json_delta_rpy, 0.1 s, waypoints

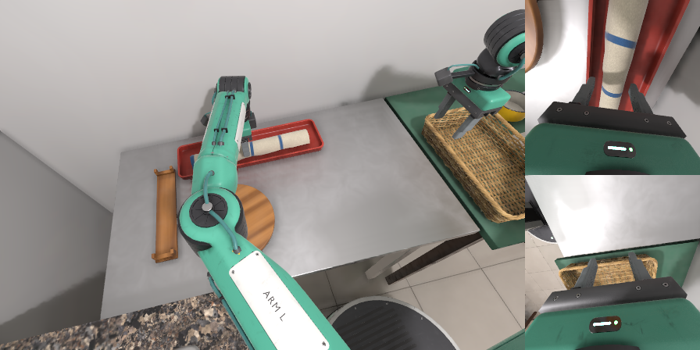R 526 -236 1000, 0 0 -100, 99 -13 0, 60. L 800 223 857, -1 0 -100, 99 -16 -1, 64. Camera 274 323 1477, 53 -15 -84, -37 -93 -7

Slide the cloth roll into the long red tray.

{"right": {"position": {"x": -0.4, "y": -1.0, "z": -0.3}, "rotation": {"roll": 0.1, "pitch": -0.1, "yaw": 0.4}}, "left": {"position": {"x": -0.2, "y": -0.5, "z": 74.9}, "rotation": {"roll": 0.0, "pitch": -0.2, "yaw": -0.3}, "grip": 0.78}}
